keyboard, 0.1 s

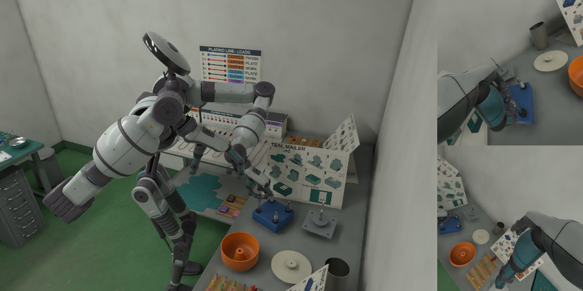R -28 553 789, 1 100 0, 99 -1 -11, 119, tips 21 -14 152, 30 130 154, 6 130 155. L 167 985 1170, 7 100 -4, -93 8 36, 5, tips 25 -39 134, 27 -73 135, 9 -56 79. Base. Camera 1127, -2 51 86, 100 3 0

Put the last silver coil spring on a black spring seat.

L> f3 x5
